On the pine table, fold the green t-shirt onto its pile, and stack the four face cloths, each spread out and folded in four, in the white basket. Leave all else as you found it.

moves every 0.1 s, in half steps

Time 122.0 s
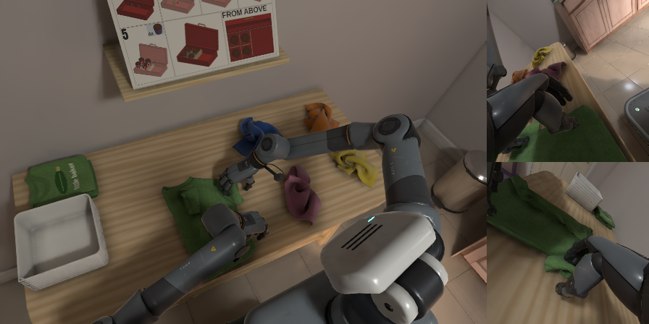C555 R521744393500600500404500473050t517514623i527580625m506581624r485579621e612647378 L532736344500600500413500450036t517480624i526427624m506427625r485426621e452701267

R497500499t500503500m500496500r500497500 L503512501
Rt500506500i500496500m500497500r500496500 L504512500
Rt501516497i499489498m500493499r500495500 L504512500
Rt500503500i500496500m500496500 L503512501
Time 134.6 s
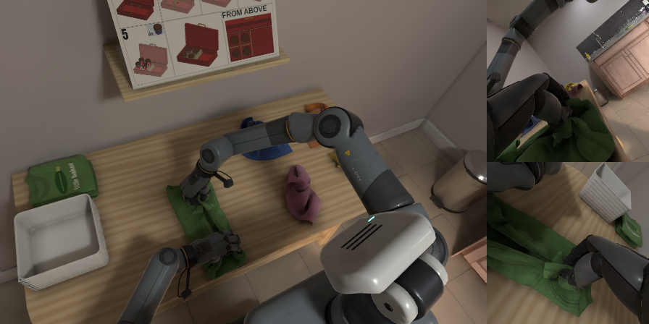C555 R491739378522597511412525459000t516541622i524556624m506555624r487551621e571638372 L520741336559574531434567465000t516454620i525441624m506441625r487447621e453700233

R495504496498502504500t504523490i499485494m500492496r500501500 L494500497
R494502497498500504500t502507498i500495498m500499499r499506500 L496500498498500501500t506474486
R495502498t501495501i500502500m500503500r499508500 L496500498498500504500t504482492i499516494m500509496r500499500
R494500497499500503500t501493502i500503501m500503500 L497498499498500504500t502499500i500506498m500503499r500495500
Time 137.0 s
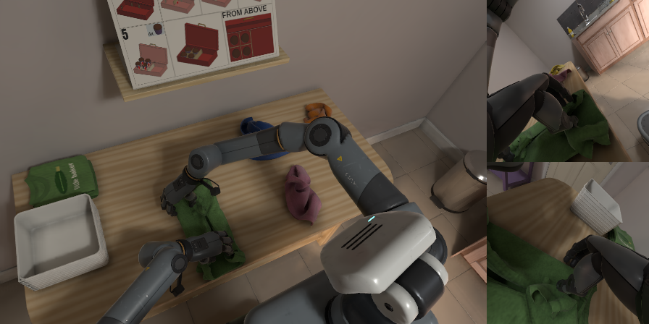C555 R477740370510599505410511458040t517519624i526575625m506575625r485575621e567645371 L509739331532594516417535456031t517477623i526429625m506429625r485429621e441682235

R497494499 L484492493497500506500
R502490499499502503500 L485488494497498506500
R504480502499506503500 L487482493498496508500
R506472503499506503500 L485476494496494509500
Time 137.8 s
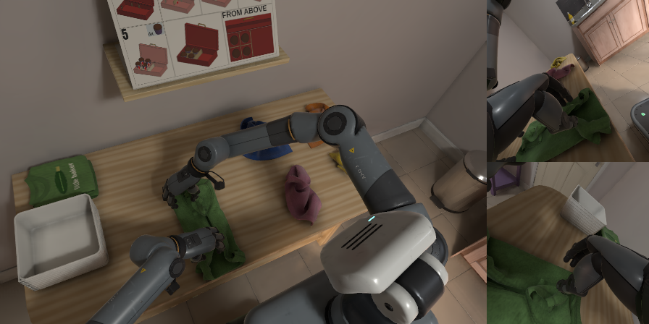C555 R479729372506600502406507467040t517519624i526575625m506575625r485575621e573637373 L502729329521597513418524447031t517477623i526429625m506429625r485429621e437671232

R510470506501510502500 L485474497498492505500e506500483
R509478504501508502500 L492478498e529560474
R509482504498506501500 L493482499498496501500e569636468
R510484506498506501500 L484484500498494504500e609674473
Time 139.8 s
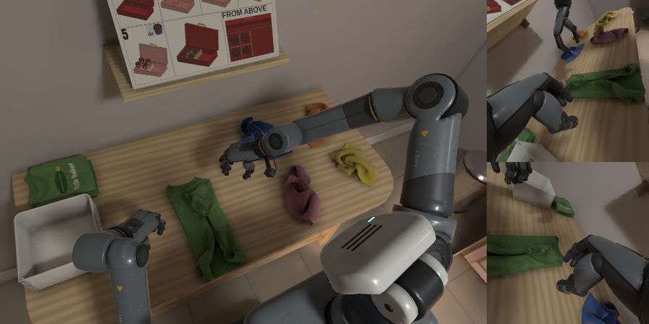C555 R518709387500600500404500529040t517519624i526575625m506575625r485575621e608605366 L464709330504600508462509408031t517477623i526429625m506429625r485429621e478719242

hold
hold
hold
hold
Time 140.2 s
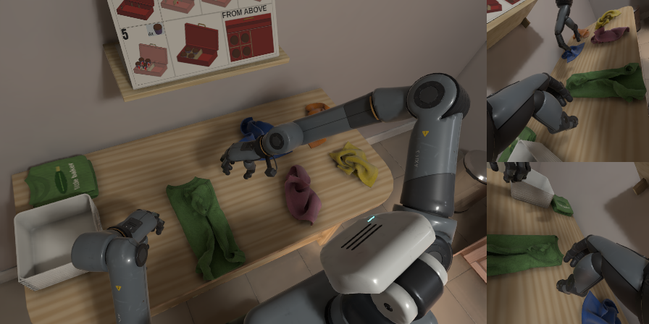C555 R519709387500600500405500530040t517519624i526575625m506575625r485575621e608605365 L464709330503600508462508408031t517477623i526429625m506429625r485429621e477719242

R496508498500492500500t500502500i500497500m500498500r500498500 L509510495498508501500t500499500i500502500m500502500r500501500
R492518498500484500500t500507499r501494500 L516518488498514501500t500494499i500503499r500504500
R488528500500478500500t501519496i499491498m500495499 L522526485497522502500t500498500i500502500m500502500r500502500
R486530499500474500500t500505500i500496500m500496500r500497500 L525528483495526503500t500497500i500502500r501506500e492492474
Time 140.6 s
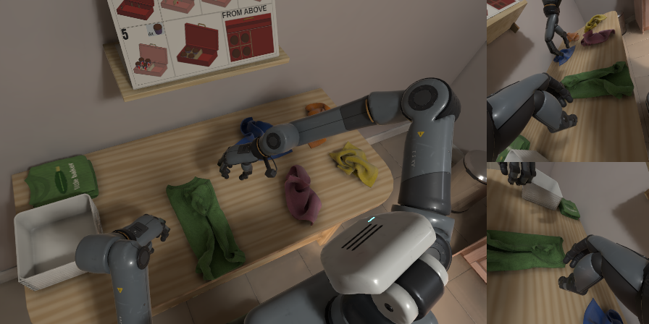C555 R517713387500600500402500517024t517530622i526569624m506572624r485570621e609611369 L467713327503600505451506413026t517474623i525432624m506431625r486432621e478719240

R485534497500472500500t500501501i500496500m500495500r500495500 L529534482495530503500t501487497i499508498m500504498e490490471
R485536497501470502500t499498502i500496501m500494501 L529536479495532503500t500497500i500504500m500505500
R484538495499470503500m500493500r500495500 L529538479495530503500t500499501i500503501r500505500
R484538495498472501500t500504500i500495500r500495500 L530538481495528503500t499502502i500501501m500503501r500505500
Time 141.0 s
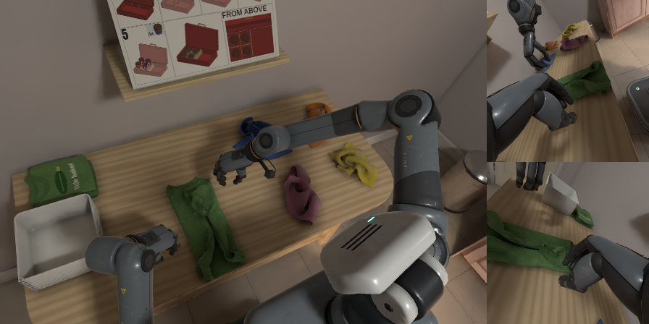C555 R513721386500600500400500495020t517529624i525565625m506565625r486565621e609624374 L474721322501600501433502426017t517470623i525436625m506436625r486438621e477717234

R484536495500474500500t500505500i499494500m500494500r500495500 L529536482498526504500t500499501i500504500m500505500r500505500
R484532495500476500500t500505500m500495500r500495500 L523534484499524503500t500496500i499506500m500505500r500504500
R485530494500480500500t500505500i499495500m500495500r500495500 L521532488500520500500t500495500m500505500
R486530496501484502500t501505499i500497499m500498499r500495500 L517532490499516498500t500495499i500502500m500501500r500502500
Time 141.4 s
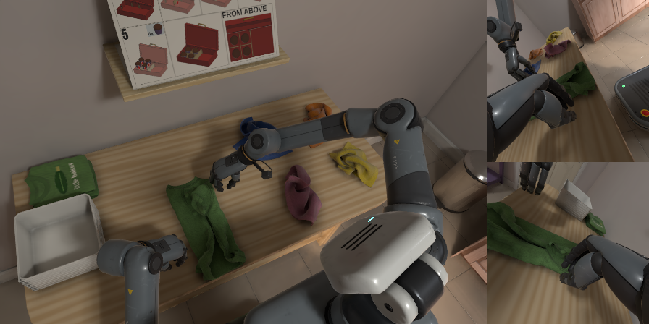C555 R510728385500600500402500479008t517534624i525559625m506559625r486559621e606634377 L479729319500600500421500438007t517466624i524442625m506441625r486443621e478717230

R488530495501484502500t502515495i499491497m500496498 L516534491500516500500t501484495i499508497m500505498
R487528493500484500500t500504500i500495500m500495500r500496500 L514536492500514500500t500497500i500504500m500505500r500503500
R488528495500486500500i500498501m500496501r500495500 L511536491500514500500t500499501i500504500r500505500
R488526495500486500500t499498502i500498501m500497501r500495500 L511532491500512500500t500502502i500502501m500503501
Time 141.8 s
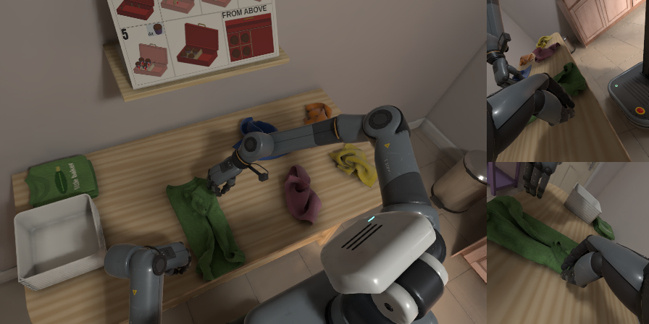C555 R507735384500600500405500468000t517540623i524554625m506554625r487554621e603641379 L482736317500600500415500447000t517461623i524446625m506446625r487446621e479716227

R488524495500488500500t500502501i500497500m500496500 L513530495500510500500t500498501i500503500m500504500e509502495
R487520493500490500500t501509497i500494498m500497499 L514526497500510500500t500497499i500502499m500502499e510502497
R487514493500492500500t503522491i499487495m500493497 L514518497t502485494i499509496m500505497
R487510493t503526488i499484493m500492496 L512510498500504500500t504473487i499517493m500508496
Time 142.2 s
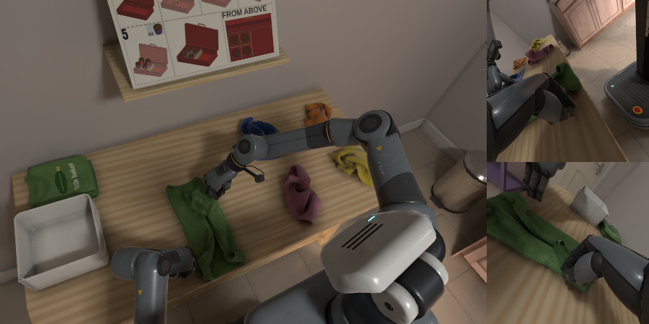C555 R504739383500600500408500461000t516544623i524552625m506551624r487551621e599646379 L485741317500600500412500452000t517457622i524448624m506449623r487448621e481716226

R486506492t502516494i499489496m500495498 L514504501t503480492i499513495m500506498
R484504493t501507497i499494498m500498499 L516502505t502489496i499509497m500503499
R483502491t501500499i500498499m500500501 L518500508t501498499i500503499m500501500
R482502489t501500499i500498499 L521498509t501501499i500501499m500499500
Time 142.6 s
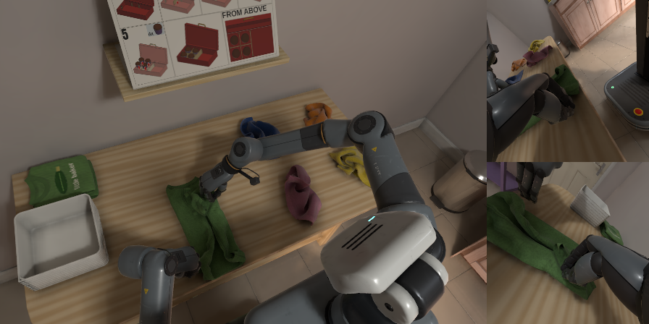C555 R501740381500600500408500461000t516542623i524552625m506551625r487551621e596647379 L488742318500600500412500453000t516458623i524448625m506449624r487448621e481716226

R481502490 L524498510t500500499i500501499
R481502490t500502499m500500499 L527500510
R481502490 L527500512i500502500r500504500
R482502489t501508497i500495498m500498498r500496500 L529500511t502486495i499509497m500504499
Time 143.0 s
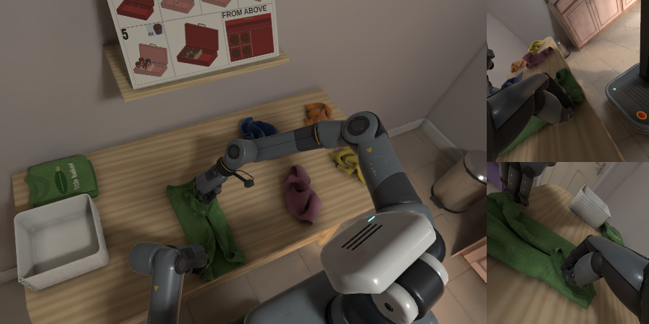C555 R497740379500600500408500461000t516541622i524552625m506551624r487551621e592647378 L494742320500600500412500453000t516459622i524448625m506449624r487450621e482717228

R481502488t503522491i499487494m500494497 L530500513t504473487i499517492m500508496
R481500490t505533483i498480490m500491495 L530498513t506467482i498520489m500510495r500502500
R481500490t506533482i498480490m500491495 L530498513t506468483i498520490
R481500490t506531483i498479490 L530500513e510508513
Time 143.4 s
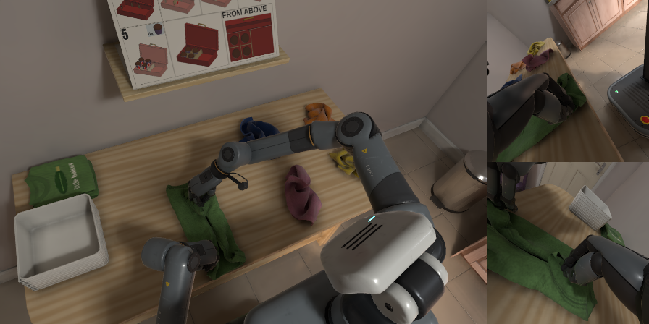C555 R492740377500600500408500461000t515546621i524552624m506551624r487548621e588647378 L500741323500600500412500453000t515454621i524449624m506449624r487452621e482718230

R482502489m500490495 L528500514t507471484e511508515
R482502489 L527500512e508506514
R483500491 L527500510i498521489
R484500493 L524500510
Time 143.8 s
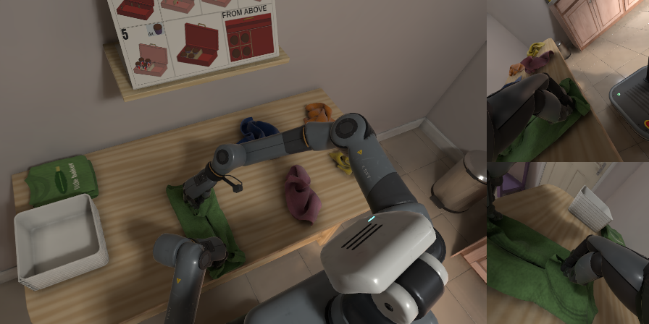C555 R489740375500600500408500461000t515547621i524551625m506551624r487547621e585648377 L506742325500600500412500453000t515453621i524449625m506449624r487453621e484720233

R487500493 L521498509
R490500494 L519500510
R490500494 L516500507
R493500495 L512500505
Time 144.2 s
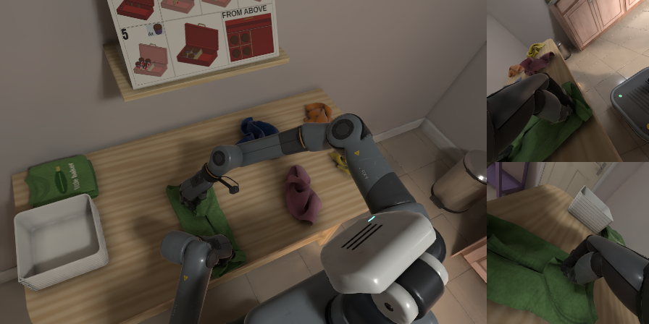C555 R486741373500600500408500461000t515547621i524551625m506551624r487547621e582648377 L510742327500600500412500453000t515453621i524449625m506449624r487453621e485720235

R496500498 L506498503
hold
hold
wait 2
R500502500 L500502500
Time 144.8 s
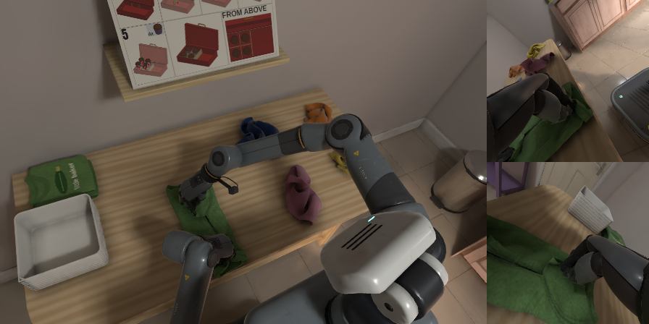C555 R486741373500600500408500461000t515547621i524551625m506551624r487547621e582648377 L511741327500600500412500453000t515453621i524449625m506449624r487453621e485720235

R500504500 L500504500
R500506500 L500506500
R500504500 L500506500
R500504500 L500506500
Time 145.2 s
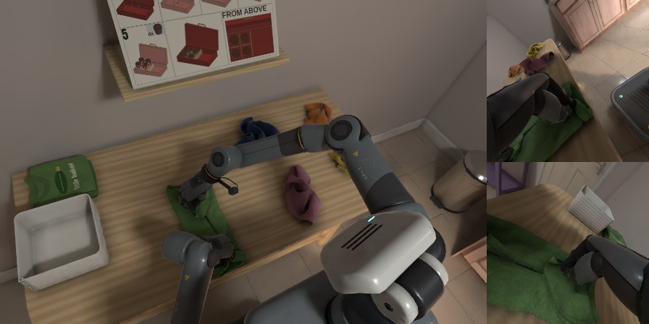C555 R486742373500600500408500461000t515547621i524551625m506551624r487547621e582649377 L511743328500600500412500453000t515453621i524449625m506449624r487453621e485720235

R500504500
R500504500 L499504498
R500504500 L499506498
R499504498 L500506500
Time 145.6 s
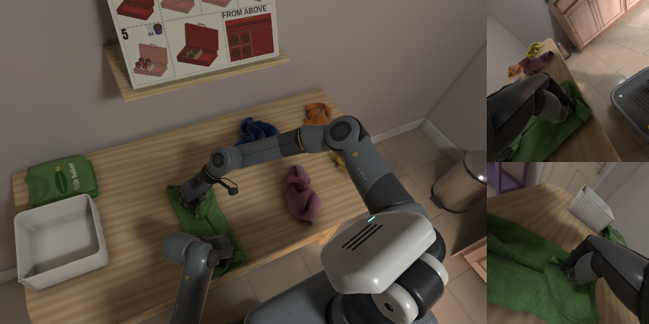C555 R486743373500600500408500461000t515547621i524551625m506551624r487547621e582650376 L510744327500600500412500453000t515453621i524449625m506449624r487453621e485720235

R499506498
R500506500 L500504500
L500504500
R500504500
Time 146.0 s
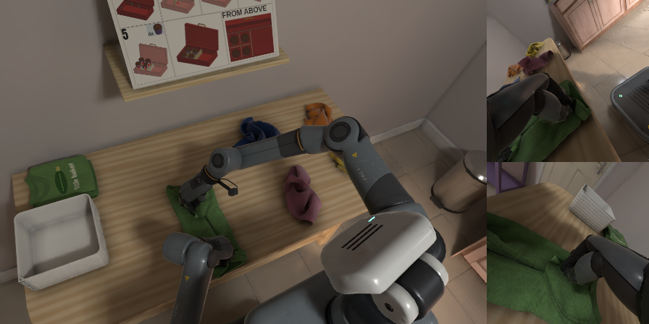C555 R486743373500600500408500461000t515547621i524551625m506551624r487547621e581650376 L510744327500600500412500453000t515453621i524449625m506449624r487453621e485720234

L500502500
hold
hold
R503492501 L500492500
R505480502 L499480503t505477488i499517492m500508496r500499500
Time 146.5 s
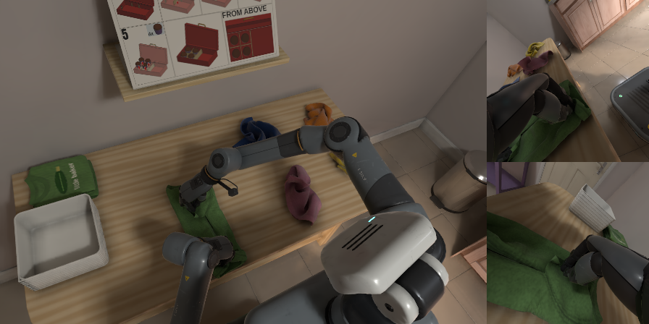C555 R486743373500600500408500461000t515547621i524551625m506551624r487547621e582650376 L510744327500600500412500453000t515453621i524449625m506449624r487453621e485720235

R506470503500502500500 L499470503500498500500t503493497i500505497m500501498r499494500
R505464504 L499464503t502505502i500498500m500497500r499492500
R506462503500504500500 L499462503500498500500t502512502i501493500m500492500r499492500
R509460504500504500500 L497464502500496500500t501508502i500497500m500497500
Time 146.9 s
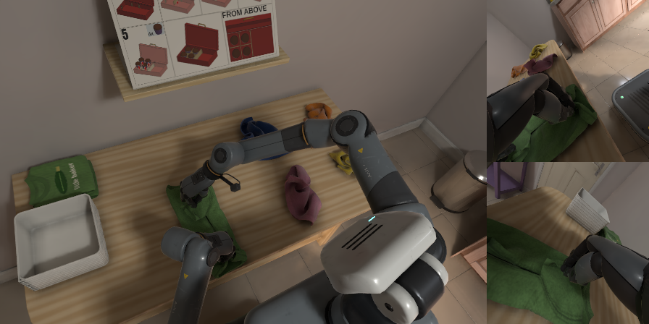C555 R487736374500600500407500463000t515547621i524551625m506551624r487547621e584644377 L510737328500600500412500452000t516458622i524445625m506445624r487445621e484721237

R510464506500504500500 L498470504t500510501i501494500m500493500r499493500
R511466507500504500500t506527485i498481490m500490495 L499478503498498501500t500504500i500497500m500498500r500496500
R518472508500506500500t506526486i498481491m500491495r500504500 L499486503t500506500i501494500m500494500r499494500
R527474510500510500500t506527485i498481490m500490495 L498492504500498500500t500502500i500498500m500498500r500498500
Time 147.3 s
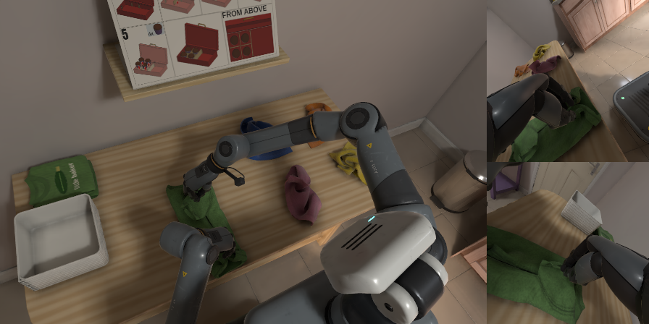C555 R490729376500600500406500466000t515547621i524551625m506551624r487548621e588638377 L510732329500600500413500450010t517467623i525440625m506440624r486439621e483721240

R537476513500512500500t504518490i499487494m500495497r500505500 L499494503500496500500t500505500i501495500m500495500r500495500
R547476517500514500500t502503497i500497498m500500499r500504500 L499496503500496500500t500503500i500498500m500498500r500498500
R557478520499516498500t501487501i501510501m500510501r499508500 L499496503t500506500i501494500m500494500r499494500
R566480523499518498500t500490501i501506501m500505501r500504500 L498496504500498500500t500503500i500498500m500498500r500498500
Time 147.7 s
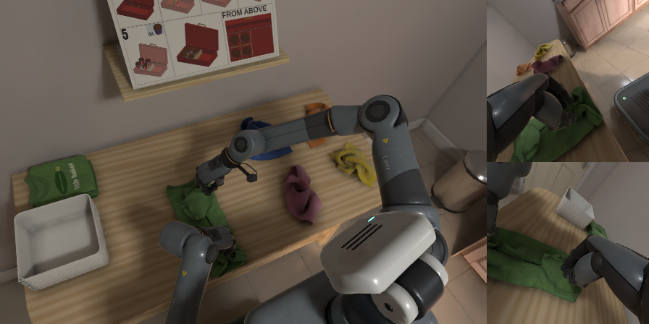C555 R500724379500600500403500476000t516544621i524553624m506553624r487554621e598631377 L509731329500600500414500448019t517471623i525435625m506435624r486435621e483721241

R571480524500518500500t500487502i501510501m500509502r499507500 L499496503500496500500t500506500i501494500m500494500r499494500
R574480525500520500500t500493501i500505500m500504500r500504500 L499496503t500502500i500498500m500498500r500498500e508504502
R576480524500520500500t500491501i501508500m500509500r499509500 L499498503500498500500t500506500i501494500m500494500r499494500
R576482524499520498500t500497501i500502500m500503500r500503500 L499498503500498500500t500502500i500498500m500498500r500498500
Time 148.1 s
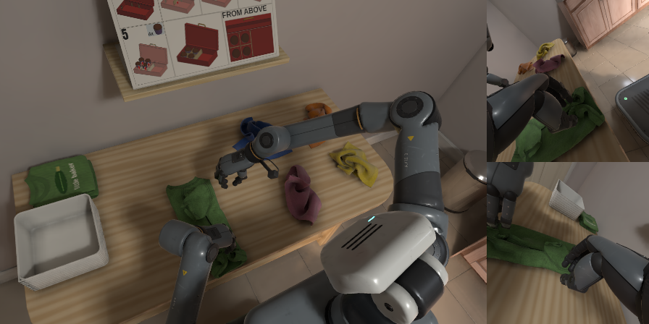C555 R516719384499600501400500491015t516531623i525563625m506562625r486562621e613625374 L509730330500600500416500446028t517476623i526431625m506430624r485430621e484721241

R571484524499520498500t501493501i501506500m500506500r499507500 L498498501500498500500t500506500i501494500m500494500r499494500
R568484523500518500500t501498500i500502499m500502499r500502500 L498498501500498500500t500502500i500498500m500498500r500498500
R562486520500516500500t501493500i501507500m500506500r499507500e561498477 L499498503500498500500t500506500i500495500m500495500r500495500
R554488518499514498500t501499500i500501500m500501500r500501500e557508479 L499498503500498500500t500503500i500498500m500498500r500498500
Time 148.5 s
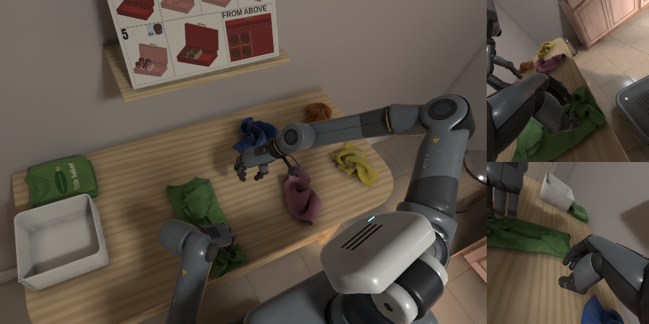C555 R531716389499600501400499505025t516526623i525568625m506568625r486567621e627622369 L509729330500600500416500445038t516480623i526426625m506426624r485425621e484721242

R543492515499512498500t500495500i500504500m500505500r500505500 L499498503500498500500t500504500i500496500m500496500r500496500
R532494512500508500500t500497500
R517496506500504500500e520506491
R505498502m500501500
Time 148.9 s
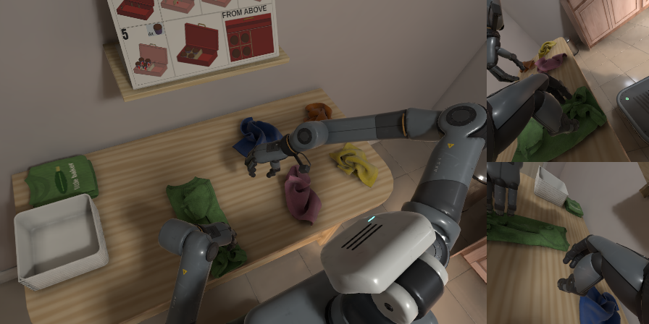C555 R538714392500600500401499512034t517522623i526571625m506572625r485572621e634623365 L509729331500600500417500444045t516484623i526422625m506422624r485422621e484722242

Ri500501500
hold
hold
Le466486492
